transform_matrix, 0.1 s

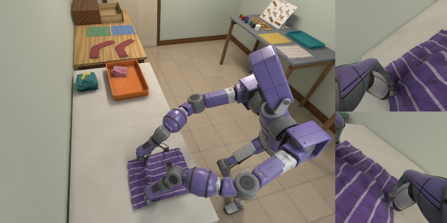R 726 -94 20, 1 1 -100, 100 3 1, 0, tips 14 39 125, 21 51 126, 4 50 125, -12 48 122. L 731 115 18, 1 0 -100, -100 -3 -1, 0, tips 15 -39 125, 21 -51 126, 4 -50 124, -13 -47 122. Base. Camera 819 505 1034, -24 -66 -71, -96 28 5
right matrix: -0.034 0.999 0.012 0.726 0.999 0.034 0.006 -0.094 0.005 0.012 -1.000 0.020; gripper: 0.000; thumb: 0.014 0.039 0.125; index: 0.021 0.051 0.126; middle: 0.004 0.050 0.125; ring: -0.012 0.048 0.122
left matrix: 0.034 -0.999 0.009 0.731 -0.999 -0.034 -0.002 0.115 0.002 -0.009 -1.000 0.018; gripper: 0.000; thumb: 0.015 -0.039 0.125; index: 0.021 -0.051 0.126; middle: 0.004 -0.050 0.124; ring: -0.013 -0.047 0.122
base: 0.000 0.000 0.000

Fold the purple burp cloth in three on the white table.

right matrix: -0.029 0.999 0.035 0.720 1.000 0.029 0.001 -0.094 0.000 0.035 -0.999 0.032; thumb: 0.019 0.074 0.106; index: 0.019 0.029 0.115; middle: 0.005 0.040 0.119
left matrix: 0.034 -0.999 0.034 0.726 -0.999 -0.034 0.006 0.116 -0.005 -0.034 -0.999 0.030; thumb: 0.020 -0.073 0.106; index: 0.018 -0.029 0.115; middle: 0.005 -0.043 0.120
